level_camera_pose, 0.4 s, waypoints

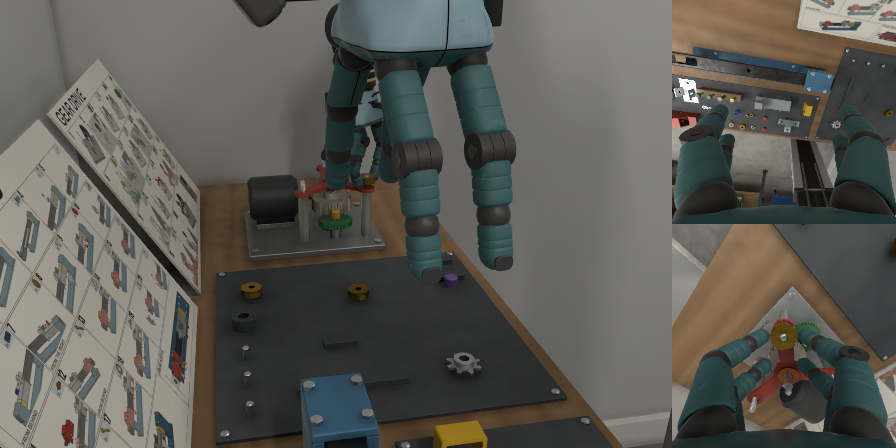R 27 326 967, 0 100 0, -58 0 -82, 29, tips 19 -23 131, 19 23 131, -19 23 131, -19 -23 131. L 36 130 338, 0 100 0, -31 0 95, 112, tips 19 66 131, 19 -66 131, -19 -66 131, -19 66 131. Base. Camera 1286, -1 39 92, 100 2 0
R507581492500600500442500418029t500500500i500500500m500500500r500500500 L509533334500600500469500595112t500500500i500500500m500500500r500500500 B500500500

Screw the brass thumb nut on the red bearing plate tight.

R506581487500600500544500410029
